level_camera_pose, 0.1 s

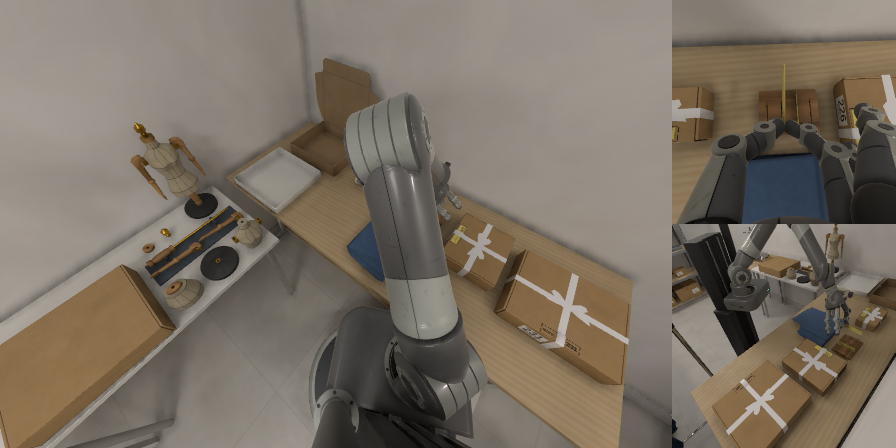R 381 691 585, 39 84 39, 70 0 -71, 0, tips 0 -11 176, 30 99 175, 0 10 178, -30 98 175. Base. Camera 836, 0 83 55, 100 0 0
R595673396539584539570500429000t500500500i500500500m500500500r500500500 B500500500

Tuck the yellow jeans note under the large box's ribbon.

R603665389536585538564507424000t500505498m500492497r500496502
